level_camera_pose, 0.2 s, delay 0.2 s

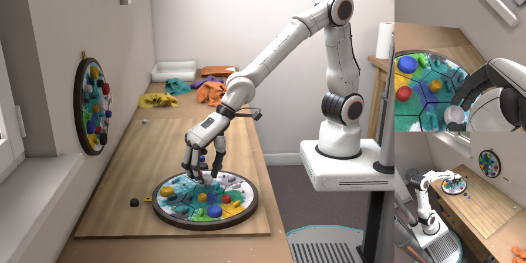R 4 602 1132, -3 100 -2, -88 -4 -48, 31, tips 21 40 176, 34 93 178, 9 93 177, -14 61 79, -31 59 72. Base. Camera 679, -2 37 93, 100 4 0
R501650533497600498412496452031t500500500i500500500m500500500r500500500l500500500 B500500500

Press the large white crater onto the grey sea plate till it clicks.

R501651533497600498412496453017t501516496i499491498m500493498l501500500
